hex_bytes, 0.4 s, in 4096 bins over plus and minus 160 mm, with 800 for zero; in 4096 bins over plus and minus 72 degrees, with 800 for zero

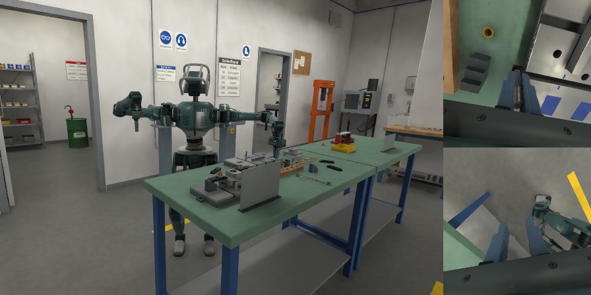R -535 279 1620, 0 100 0, -30 0 95, 26. L 377 436 1647, 0 100 0, -66 0 75, 9. Base. Camera 502, 1 23 97, 100 -3 0

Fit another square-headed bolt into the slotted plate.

800800800800800800C2E7FF86181F800800800FFF800800800
